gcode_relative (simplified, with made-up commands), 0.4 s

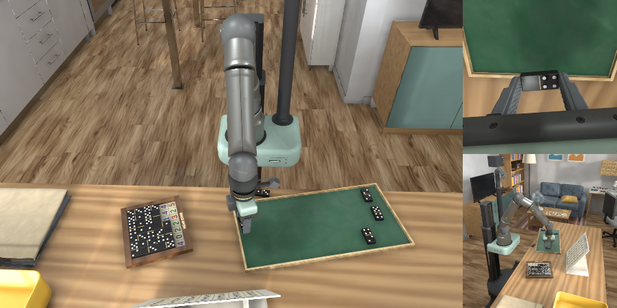R 506 11 65, 0 0 -100, 94 34 0, 50. Base. Camera 1161 41 912, -75 -7 -66, -7 100 -3

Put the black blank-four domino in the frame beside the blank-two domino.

G91 G1 X18.0 Y-94.7 Z-0.4 A0.2 B0.1 C0.5 S41.7
